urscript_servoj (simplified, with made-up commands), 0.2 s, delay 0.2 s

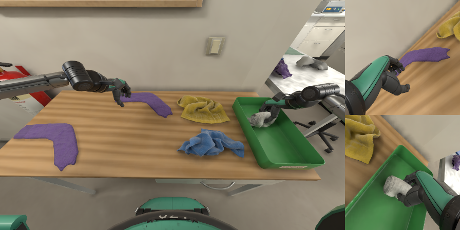R joints 17 67 -9 95 63 -71 9, 481 -453 876, -21 -1 -98, 98 -1 -21, 15, tips 15 35 123, 21 65 125, 4 64 125, -13 62 121, -28 62 109. L joints 105 67 -107 116 59 -49 49, 531 219 960, 8 -3 -100, -97 21 -8, 44, tips 15 -17 125, 21 -76 125, 4 -76 125, -13 -76 121, -28 -79 109. Torso joints 265. Base. Head 0 43. Camera 126 0 1316, 66 0 -75, 0 -100 0
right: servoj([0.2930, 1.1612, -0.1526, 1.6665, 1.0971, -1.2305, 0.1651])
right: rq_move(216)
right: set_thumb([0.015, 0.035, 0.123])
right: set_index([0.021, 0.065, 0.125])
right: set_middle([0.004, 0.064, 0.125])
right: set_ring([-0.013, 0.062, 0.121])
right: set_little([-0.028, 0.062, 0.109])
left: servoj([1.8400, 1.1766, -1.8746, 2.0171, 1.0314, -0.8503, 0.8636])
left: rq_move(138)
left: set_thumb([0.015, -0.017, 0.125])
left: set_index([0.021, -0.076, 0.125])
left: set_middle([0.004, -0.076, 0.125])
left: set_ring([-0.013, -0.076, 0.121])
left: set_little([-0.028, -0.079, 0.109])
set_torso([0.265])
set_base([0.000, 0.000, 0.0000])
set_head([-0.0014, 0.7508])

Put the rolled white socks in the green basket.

right: servoj([0.6334, 1.0150, -0.3595, 1.4382, 1.0393, -1.5046, 0.0767])
right: rq_move(254)
right: set_thumb([0.016, 0.044, 0.120])
right: set_index([0.021, 0.059, 0.123])
right: set_middle([0.004, 0.061, 0.124])
right: set_ring([-0.012, 0.061, 0.121])
right: set_little([-0.027, 0.063, 0.109])
left: servoj([1.8399, 1.1768, -1.8745, 2.0166, 1.0325, -0.8495, 0.8627])
left: set_middle([0.004, -0.076, 0.126])
left: set_little([-0.028, -0.078, 0.109])
